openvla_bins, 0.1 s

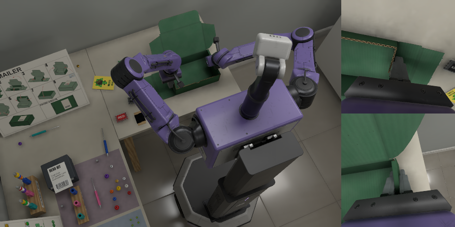R 194 -272 1749, -21 -13 97, 93 -34 15, 13. L -2 -140 1678, -1 41 91, -93 33 -15, 0. Base. Camera 2321, 0 -40 -91

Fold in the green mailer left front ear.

128 128 128 128 128 128 10 136 127 128 124 130 127 0 128 128 128
